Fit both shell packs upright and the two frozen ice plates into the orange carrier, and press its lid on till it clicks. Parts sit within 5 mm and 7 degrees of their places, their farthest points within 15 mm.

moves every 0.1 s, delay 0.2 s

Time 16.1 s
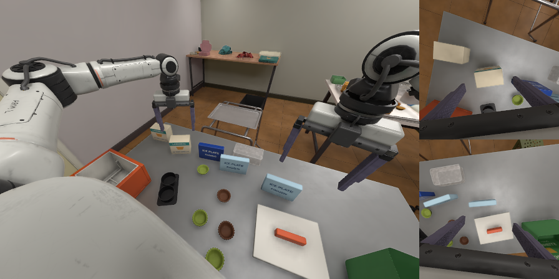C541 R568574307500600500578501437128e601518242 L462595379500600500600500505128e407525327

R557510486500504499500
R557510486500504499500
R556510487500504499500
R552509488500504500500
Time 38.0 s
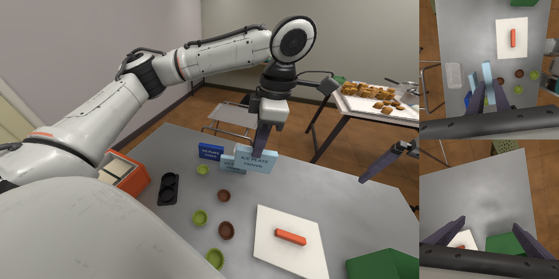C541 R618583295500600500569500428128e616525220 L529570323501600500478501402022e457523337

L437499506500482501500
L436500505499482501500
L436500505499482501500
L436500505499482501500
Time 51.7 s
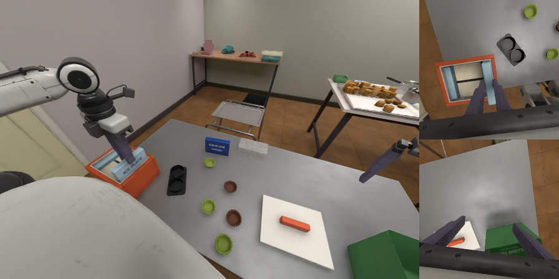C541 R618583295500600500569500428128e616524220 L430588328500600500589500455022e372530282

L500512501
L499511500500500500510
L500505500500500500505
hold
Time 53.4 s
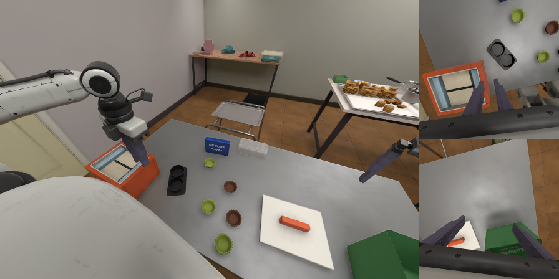C541 R618583295500600500569500428128e616524220 L445587327500600500585500447030e377531296

L562500491500518499500
L562500490500518499505e560505545
L561500488500518499500
L561499486500518499505
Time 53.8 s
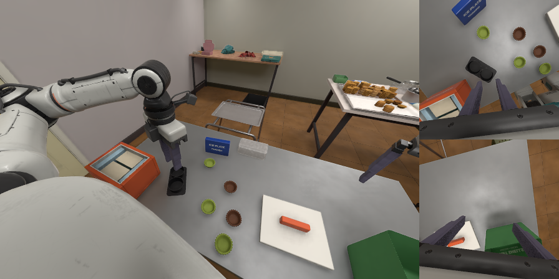C541 R618583295500600500569500428128e616524220 L472587324499600500569501427037e399535323

L561500484499519499500
L560500483500519499504e565498515
L560500481500518499500e563489509
L559500479500518499504e563488501
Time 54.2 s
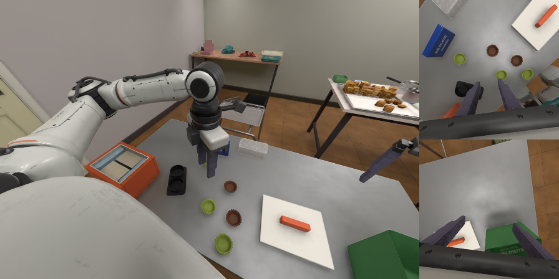C541 R618582295500600500569500428128e616524220 L499586318499600500546500411047e429536337

L558500477500518499500e561492496
L557501476500518499503
L557500475500519499500
L557501473500519498500
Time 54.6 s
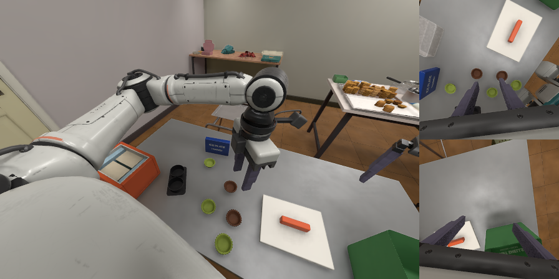C541 R618582295500600500569500428128e616524220 L528586308499600500516500401058e465532336

L556507472500518498500
L552514474500518499500
L542523479500517499500
L530531485499514498500
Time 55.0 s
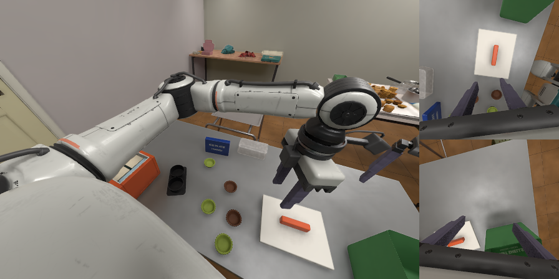C541 R618582295500600500569500428128e616524220 L553588296499600500488500401058e489533326

L517529493500510498500
L507522498500507499500e503508497
L502512500
hold
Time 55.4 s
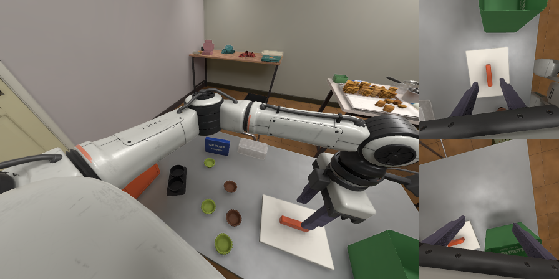C541 R618582295500600500569500428128e616524220 L564600290500600500469500405058e496538321

hold
hold
L500506500
L500514499500501500483
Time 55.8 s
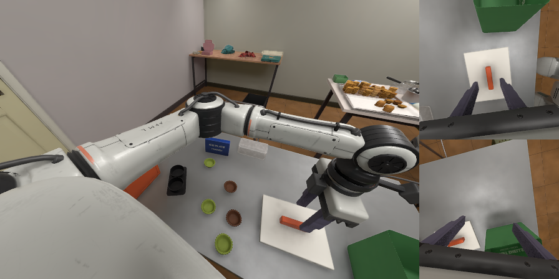C541 R618582295500600500569500428128e616524220 L564602290500600500468500405058e496538321

L500523499
L500528499500500500480
L500526500
L500521500
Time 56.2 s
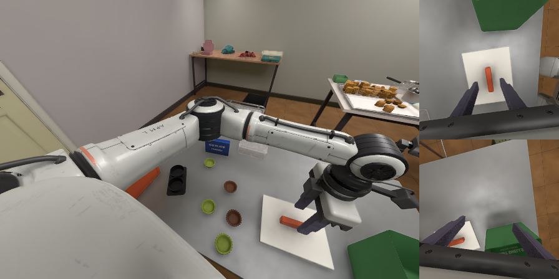C541 R618582295500600500569500428128e616524220 L564608290500600500467500406058e496541320

L501515500
L500512500
hold
L500502501
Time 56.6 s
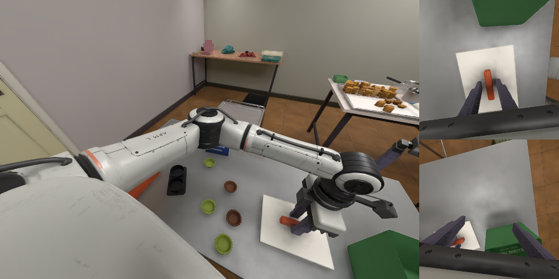C541 R618582295500600500569500428128e616524220 L564618290500600500467500406038e496547320

L500500500
hold
L500500500500500500474
hold
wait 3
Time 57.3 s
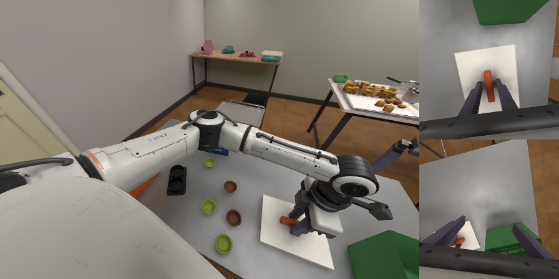C541 R618582295500600500569500428128e616524220 L564619290500600500467500406038e496548320

hold
hold
hold
L500492500500500500494
L500482500
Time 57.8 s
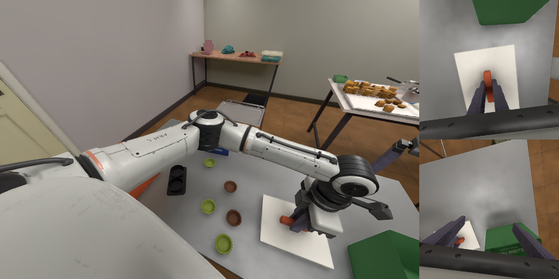C541 R618582295500600500569500428128e616524220 L564619290500600500467500406017e496548320

L500468500e500482503
L499457500e501475503
L495448502e496471506
L488446505
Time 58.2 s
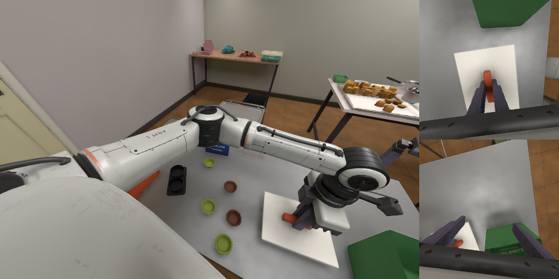C541 R618582295500600500569500428128e616524220 L564612290500600500467500406017e496544320

L475452510500501500500
L462462514
L452475518
L447486521500501501500e451489524
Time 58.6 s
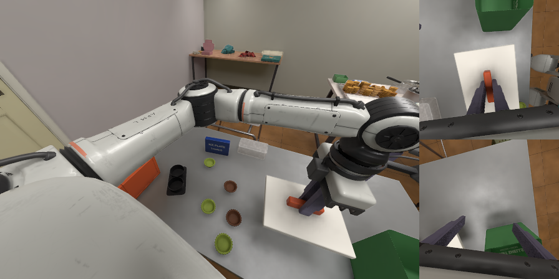C541 R618582295500600500569500428128e616524220 L558589292501600500467501406017e491532325

L445495522500502501500e446487521
L444499522499502501500e443495517
L443501522499502501500e442502512
L443502522e440503507
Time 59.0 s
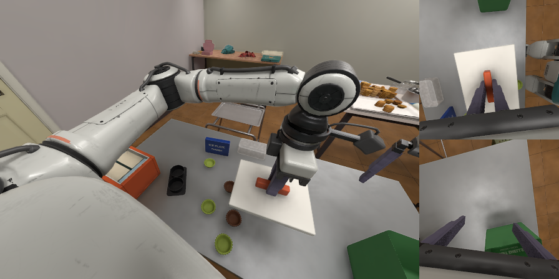C541 R618583295500600500569500428128e616524220 L536582301501600501465501406017e470527335

L444501522500501501500
L444501522500502501500
L443501522
L443501522500502502500
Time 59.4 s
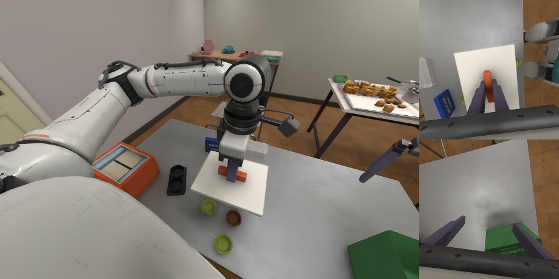C541 R618582295500600500569500428128e616524220 L511581311502600500463501407017e442528338

L444501522
L444501522500502501500
L444501522
L444500522500501501500
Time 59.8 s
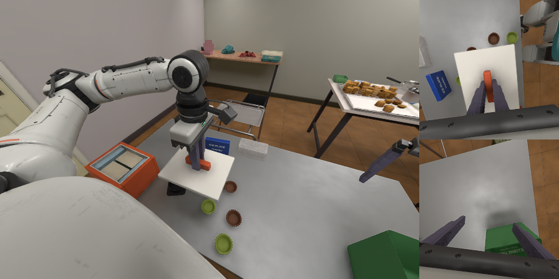C541 R618582295500600500569500428128e616524220 L486582320501600500460501408017e414531331

L444500522500502501500
L444500522
L444500522500501501500
L445501522500502501500
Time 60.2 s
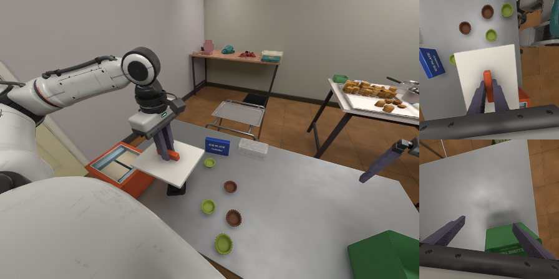C541 R618582295500600500569500428128e616524220 L462582330501600500458500409017e390532314

L450503520
L457504517501501500500e486501474
L469505513
L481506508501501501500
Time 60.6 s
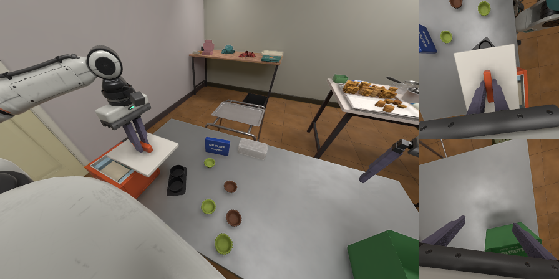C541 R618582295500600500569500428128e616524220 L438583339501600499456500410017e378532297

L492505504
L498501501
hold
hold
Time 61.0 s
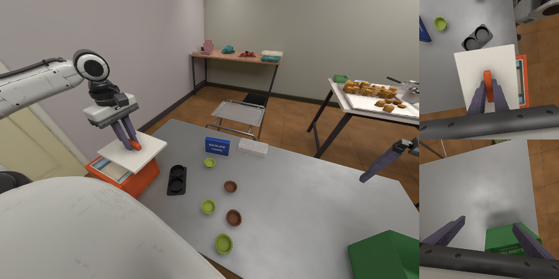C541 R618582295500600500569500428128e616524220 L428585343500600500455500411017e375532291

hold
L501500500
hold
L501500500
L501500500
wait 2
L493500496
L484500491
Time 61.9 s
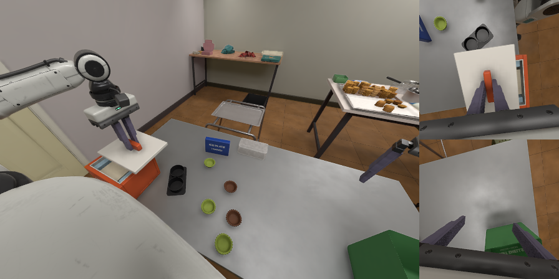C541 R618582295500600500569500428128e616524220 L428585343500600501455500411017e375532291

L475502486
L472505484499500500500
L478510488e493503476
L488513493
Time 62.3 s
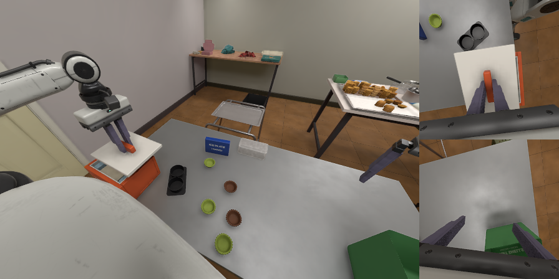C541 R618582295500600500569500428128e616524220 L422585339500600501455501411017e372531284

L495513498
L498513499
L500512500
L500513499
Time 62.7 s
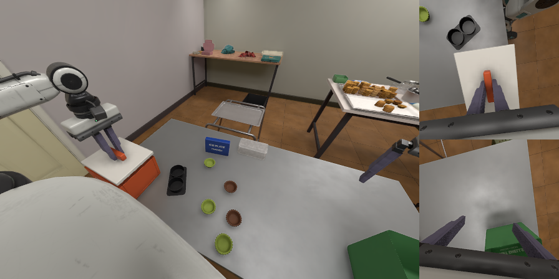C541 R618582295500600500569500428128e616524220 L415591336500600500455500411017e370532276

L500512499
L500512499
hold
hold
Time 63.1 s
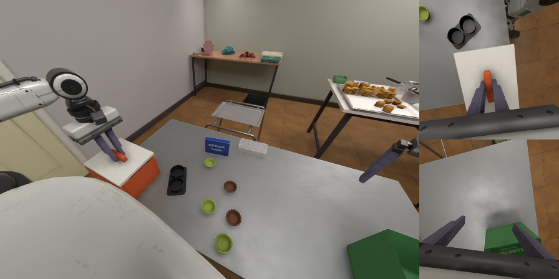C541 R618583295500600500569500428128e616524221 L415592337501600503455503411017e370532275

L500513500
L500515500
L500516500
L500517500
L500518500
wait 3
